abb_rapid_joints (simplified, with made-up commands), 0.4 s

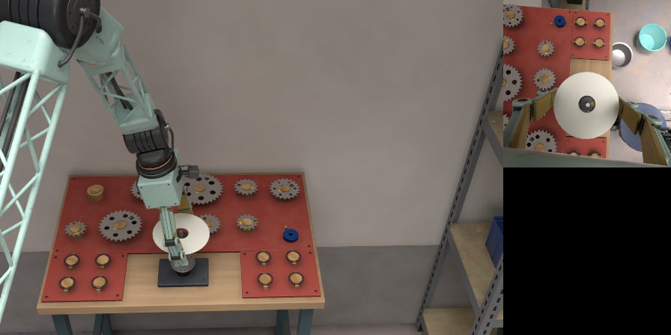R joints 24 37 118 -30 23 98, 628 -344 126, -2 -21 -98, -100 9 0, 137. Torso joints 156. Base. Camera -514 -428 1343, 76 -5 -65, -4 -100 3
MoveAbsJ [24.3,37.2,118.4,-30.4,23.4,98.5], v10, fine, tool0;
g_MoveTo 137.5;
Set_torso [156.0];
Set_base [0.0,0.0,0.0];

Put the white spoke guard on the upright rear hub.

MoveAbsJ [23.0,38.3,117.0,-33.5,27.2,112.3], v40, fine, tool0;
g_MoveTo 133.9;
